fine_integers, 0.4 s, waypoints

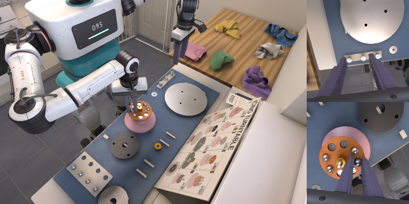R 380 -66 107, 0 0 -100, -67 -75 0, 17. L 380 269 186, 0 0 -100, 6 -100 0, 50. Base. Camera 735 -376 746, -38 49 -78, 76 65 4
37986,-6590,10658,-29356,11189,39,1693,38042,26933,18604,-31376,-875,-58,5010,0,0,0

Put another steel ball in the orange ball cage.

37951,-6785,12161,-29392,11162,-7,3193,38044,26928,18602,-31375,-874,-57,5010,-35,-1,1
